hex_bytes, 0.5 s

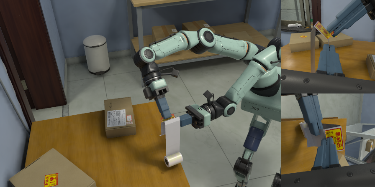R 54 661 754, 31 69 -66, 29 -73 -62, 0. L 85 703 756, -91 -3 -41, -41 16 90, 0. Camera 875, -3 60 80, 100 6 0

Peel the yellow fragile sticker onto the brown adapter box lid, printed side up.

7FD7E2810800800800FFF8097FC801800800800FFF
